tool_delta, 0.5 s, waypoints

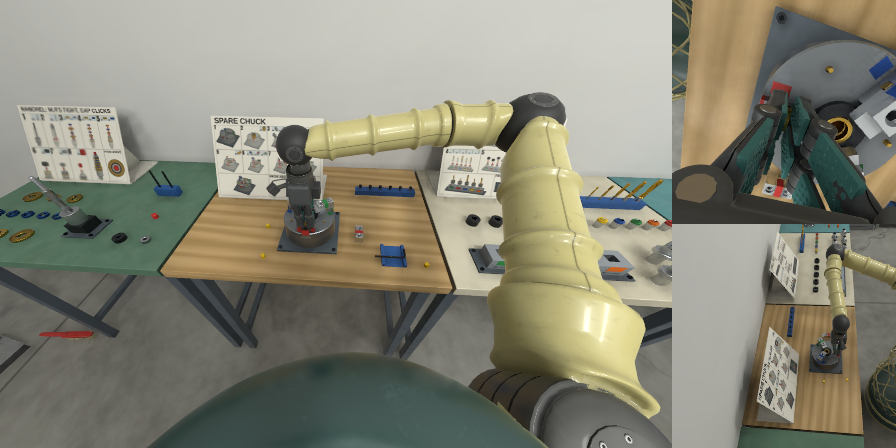R -90 460 477, 0 100 0, 6 0 100, 7. Base. Head -15 45. Camera 1427, 0 71 71, 100 0 0

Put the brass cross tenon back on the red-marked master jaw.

R500498502500500500493 B500500500 E501500
